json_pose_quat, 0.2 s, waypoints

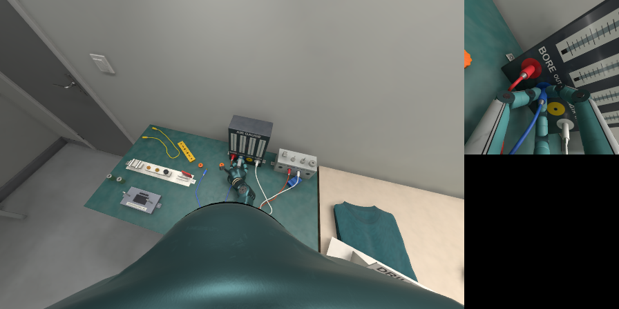R 550 -86 852, 94 -28 -21, -15 -86 49, 5, tips 0 -9 150, 14 8 149, -7 4 149. Base. Camera 96 -4 1598, 55 -4 -83, -7 -100 0
{"arm": {"position": [0.550, -0.086, 0.852], "rotation": [0.248, 0.772, 0.091, 0.578], "gripper": 0.005, "thumb": [0.000, -0.009, 0.150], "index": [0.014, 0.008, 0.149], "middle": [-0.007, 0.004, 0.149]}, "base": [0.000, 0.000, 0.000]}

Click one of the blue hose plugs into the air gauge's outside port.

{"arm": {"position": [0.560, -0.090, 0.852], "rotation": [0.249, 0.773, 0.090, 0.576], "gripper": 0.025, "thumb": [0.000, 0.016, 0.132], "index": [-0.017, -0.010, 0.124], "middle": [0.023, -0.013, 0.122]}}
